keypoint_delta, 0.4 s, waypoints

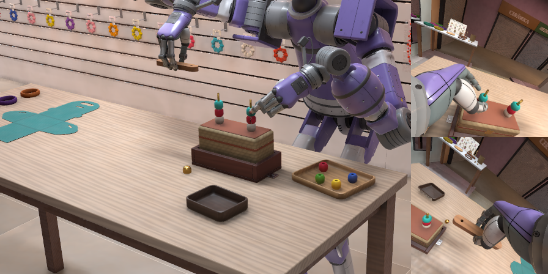R -100 481 1784, 0 100 0, -64 0 -77, 17, tips 15 31 123, 23 64 125, 6 64 125, -10 43 56. L 100 559 1624, -76 58 30, 37 -1 93, 20, tips 15 -22 125, 15 -72 125, 6 -44 74, -10 -40 66. Base. Camera 736, -2 36 93, 100 5 0

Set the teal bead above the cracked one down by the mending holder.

R500500500491500488510500510t502518494i499491497m500491496r500500500 L491509504498501495501500504t500497500i500502500m500500499r500500500 B500500500
